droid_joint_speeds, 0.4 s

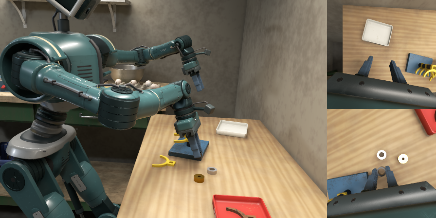R joints 80 24 -88 98 -121 86 83, 512 -64 60, 36 -4 -93, -13 -99 0, 24. L joints 74 71 -58 112 -102 85 31, 487 339 194, 43 -6 -90, -12 -99 0, 48. Torso joints 390. Base. Camera 539 -948 441, -16 95 -27, 98 17 4

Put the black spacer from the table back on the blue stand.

[0.36, -0.12, 0.20, 0.02, 0.37, 0.32, 0.02, 1.00, 0.00, 0.00, 0.00, 0.00, 0.00, 0.00, 0.00, 0.56, -0.001, 0.000, 0.000, 0.000]
